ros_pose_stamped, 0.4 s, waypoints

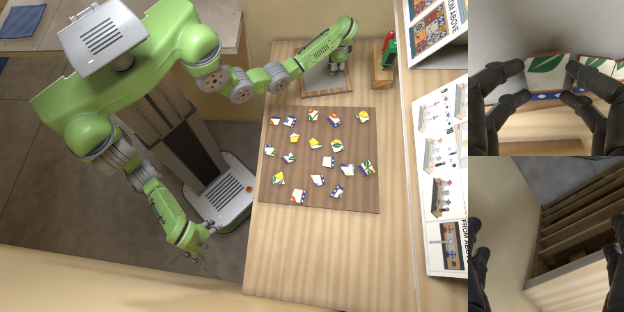R 391 -199 972, 0 0 -100, -19 98 0, 126, tips 18 -74 147, 18 74 147, -18 74 147, -18 -74 147. L 202 737 928, -9 9 -99, -69 71 13, 41, tips 18 27 146, 18 -30 146, -18 -24 146, -18 24 146. Base. Camera 690 -50 2050, -40 13 -91, 66 73 -18
right_pose: {position: {x: 0.3914, y: -0.1993, z: 0.9723}, orientation: {x: 0.095, y: -0.995, z: 0.002, w: 0.001}}
right_gripper: {position: 0.1261}
right_thumb: {thumb_x: 0.0184, thumb_y: -0.0738, thumb_z: 0.1467}
right_index: {index_x: 0.0184, index_y: 0.0737, index_z: 0.1467}
right_middle: {middle_x: -0.0184, middle_y: 0.0737, middle_z: 0.1467}
right_ring: {ring_x: -0.0184, ring_y: -0.0736, ring_z: 0.1467}
left_pose: {position: {x: 0.2016, y: 0.7370, z: 0.9282}, orientation: {x: 0.376, y: -0.924, z: -0.060, w: 0.026}}
left_gripper: {position: 0.0405}
left_thumb: {thumb_x: 0.0184, thumb_y: 0.0269, thumb_z: 0.1464}
left_index: {index_x: 0.0184, index_y: -0.0297, index_z: 0.1463}
left_middle: {middle_x: -0.0184, middle_y: -0.0238, middle_z: 0.1463}
left_ring: {ring_x: -0.0184, ring_y: 0.0236, ring_z: 0.1460}
base: {forward: 0.0000, left: 0.0000, turn_left: 0.000}

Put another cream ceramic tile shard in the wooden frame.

right_pose: {position: {x: 0.3917, y: -0.1997, z: 0.9721}, orientation: {x: 0.095, y: -0.995, z: 0.001, w: 0.001}}
left_pose: {position: {x: 0.2019, y: 0.7408, z: 0.9283}, orientation: {x: 0.376, y: -0.924, z: -0.064, w: 0.027}}
left_gripper: {position: 0.0259}
left_thumb: {thumb_x: 0.0184, thumb_y: 0.0204, thumb_z: 0.1449}
left_index: {index_x: 0.0184, index_y: -0.0216, index_z: 0.1443}
left_middle: {middle_x: -0.0184, middle_y: -0.0148, middle_z: 0.1443}
left_ring: {ring_x: -0.0184, ring_y: 0.0156, ring_z: 0.1441}
